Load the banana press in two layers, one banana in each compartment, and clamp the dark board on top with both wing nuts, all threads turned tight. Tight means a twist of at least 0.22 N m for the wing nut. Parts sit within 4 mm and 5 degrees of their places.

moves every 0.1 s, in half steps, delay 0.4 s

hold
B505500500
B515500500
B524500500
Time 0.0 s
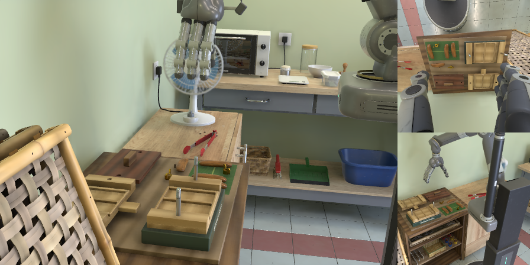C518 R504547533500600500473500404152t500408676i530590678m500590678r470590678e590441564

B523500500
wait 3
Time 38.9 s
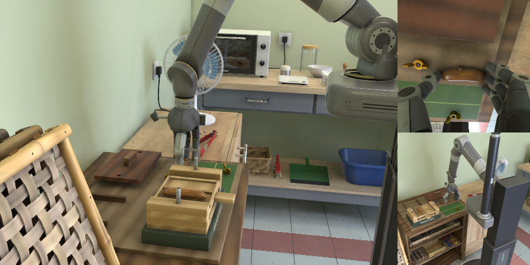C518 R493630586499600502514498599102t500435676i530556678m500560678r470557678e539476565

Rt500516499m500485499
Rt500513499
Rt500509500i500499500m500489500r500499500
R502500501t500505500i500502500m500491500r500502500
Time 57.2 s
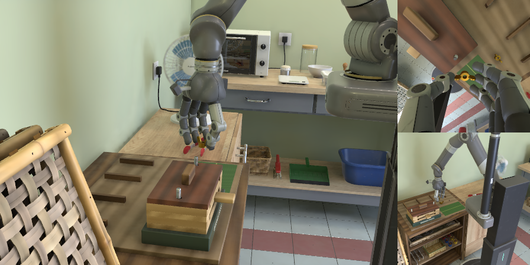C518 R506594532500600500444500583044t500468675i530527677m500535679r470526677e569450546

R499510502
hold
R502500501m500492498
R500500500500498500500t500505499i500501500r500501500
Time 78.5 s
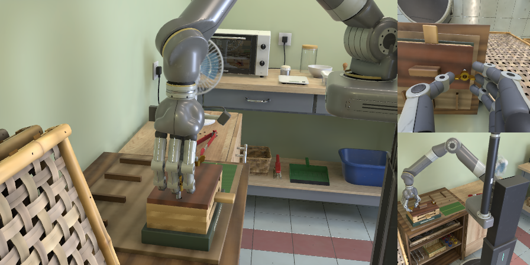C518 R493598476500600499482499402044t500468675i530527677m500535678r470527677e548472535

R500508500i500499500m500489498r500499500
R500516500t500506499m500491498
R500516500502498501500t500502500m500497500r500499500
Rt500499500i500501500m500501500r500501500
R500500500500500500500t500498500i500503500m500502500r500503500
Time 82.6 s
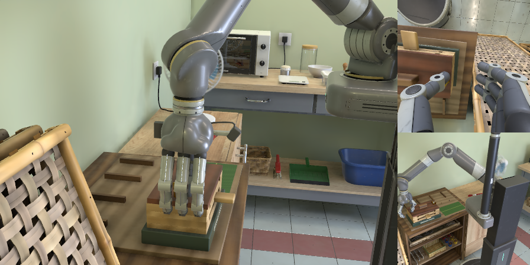C518 R497602462500600500487500401060t500456676i530539678m500539679r470538678e548479525

R483500543
R503500547498498501500t500499501
R519500543t500498501
R535500529500498500500t500497501
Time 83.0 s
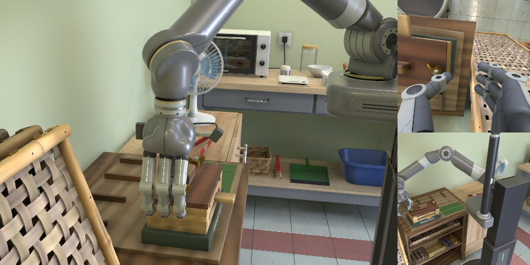C518 R487602460500600500488500401055t500461675i530539678m500539679r470538678e545484524

R544500515t500497501
R547500497t500497501
R542500485t500497500
R525500486t500498500
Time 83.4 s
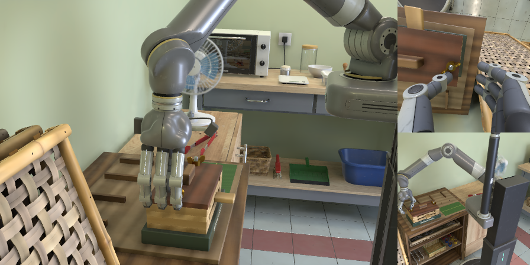C518 R486602469499600499490499401054t500462675i530539678m500539679r470538678e545480531

hold
hold
Rt500501500
R500500500500498500500
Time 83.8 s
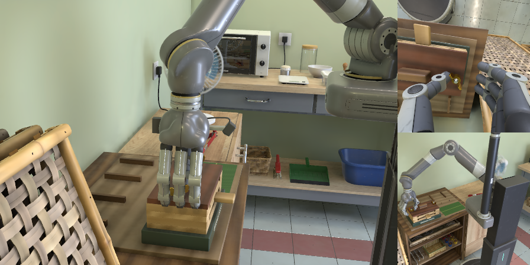C518 R496602470499600499490499400057t500459676i530539678m500539679r470538678e548475531

Rt500502499
R503500488
R508500471
R506500458t500503500
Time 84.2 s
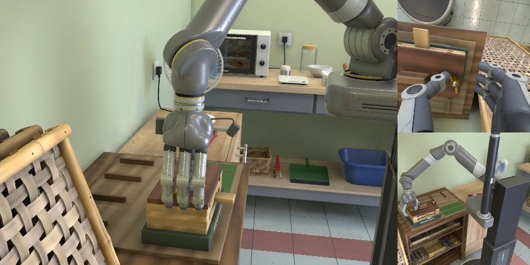C518 R497603470499600500490500400059t500457676i530539678m500539679r470538678e548474531

R492500454
R475500464500498500500t500504500
R463500477
R456500494
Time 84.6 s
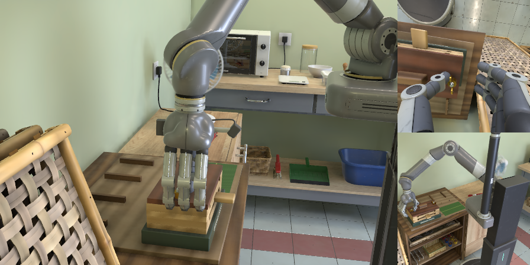C518 R498603467500600500491500400059t500457676i530539678m500539679r470538678e548475529

R455500510
R463500527500498500500
R476500541
R491500545
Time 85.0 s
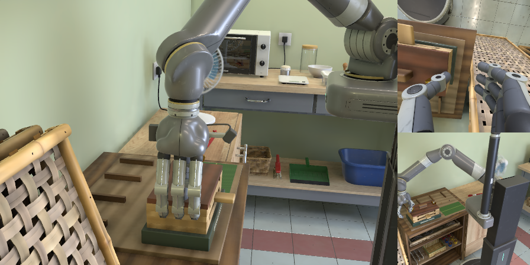C518 R493603459500600500492500400057t500459676i530539678m500539679r470538678e547481524

R510500545t500498500
R527500537500498500500t500497500
R539500524
R545500509500498500500t500496500
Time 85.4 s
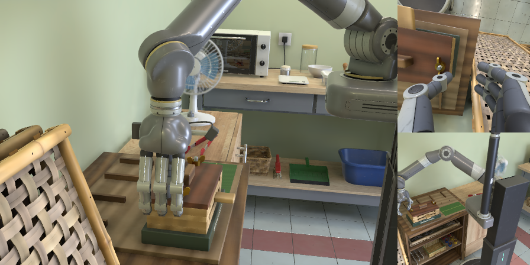C518 R486603464500600500493500400054t500462676i530539678m500539679r470538678e544484526

R546500492
R538500476
R526500462
R511500455500498500500
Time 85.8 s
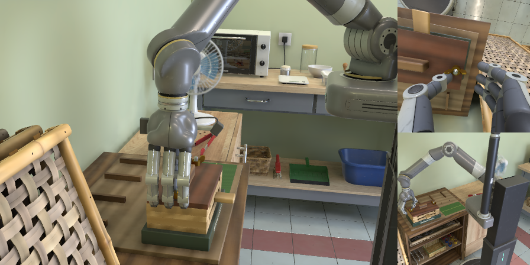C518 R489603471500600500494500400054t500462676i530539678m500539679r470538678e546478532

R494500455
R477500464t500502500
R464500475t500503500
R455500491500498500500t500504500
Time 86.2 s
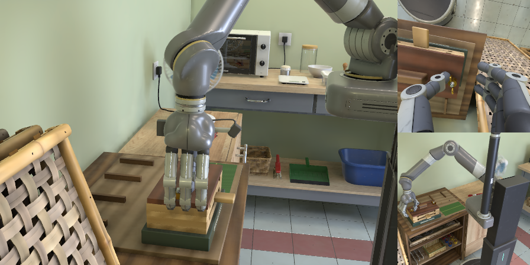C518 R498603467499600500494500400059t500457676i530539678m500539679r470538678e548475529

R454500509
R461500526
R472500538
R489500545498498499500
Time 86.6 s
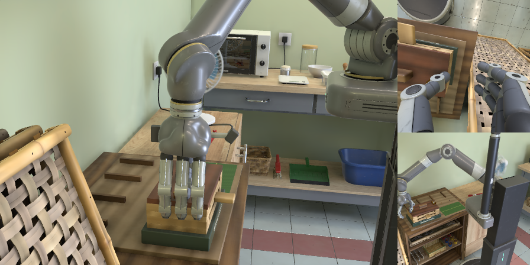C518 R496603460500600500495500400059t500457676i530539678m500539679r470538678e547481524

R508500546
R524500540500498500500
R536500525t500497500
R535500516500494500500t500508500i500492500m500491499r500492500
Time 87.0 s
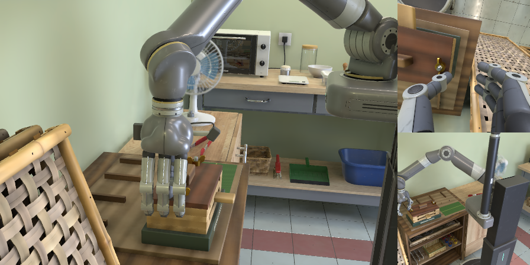C518 R486603463500600500496500400055t500461676i530539678m500539679r470538678e544484526

R519498514500484500500t500511500i500488500m500487499r500488500
R506498516500476500500t500511500i500488500m500487499r500488500
R500498515500474500500t500501500i500501500m500501500r500501500
R501498511500482500500t500511497i500495499m500495499r500495499
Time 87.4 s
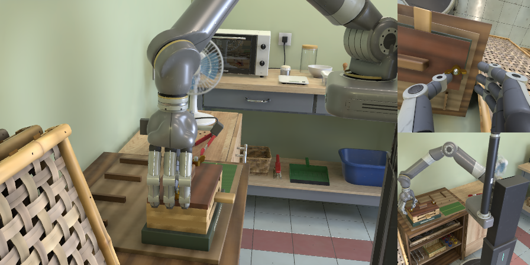C518 R490603471500600500497500400055t500461676i530539678m500539679r470538678e545478532

R501498504501492498500t500521493i500489497m500489497r500489497
R499500502t500502500i500497500m500497500r500497500
Rt500499501i500501500r500501500
Rt500492504i500502502m500503502r500503502
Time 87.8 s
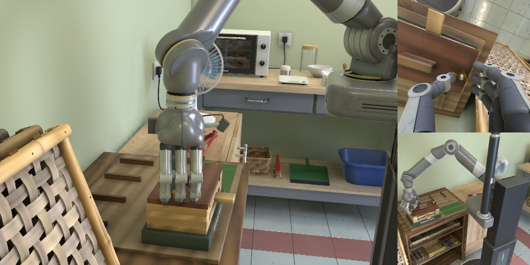C518 R493603475499600499513499401034t500471676i530528678m500528678r470528678e546475535

Rt500495502m500500501
hold
Rt500499500r500499500
R500498500500514500500
